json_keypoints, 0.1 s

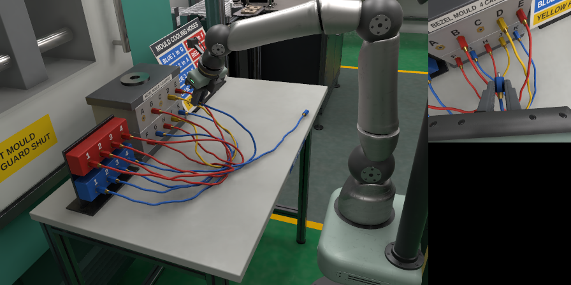R 529 16 178, 46 -19 -87, -38 -93 0, 16. Base. Camera 47 943 664, 37 -77 -52, -92 -39 -8
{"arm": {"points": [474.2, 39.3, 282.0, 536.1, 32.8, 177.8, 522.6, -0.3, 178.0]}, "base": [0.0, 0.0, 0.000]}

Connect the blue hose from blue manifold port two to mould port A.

{"arm": {"points": [500.6, 71.5, 281.0, 561.0, 67.7, 176.9, 556.6, 48.2, 177.0]}}
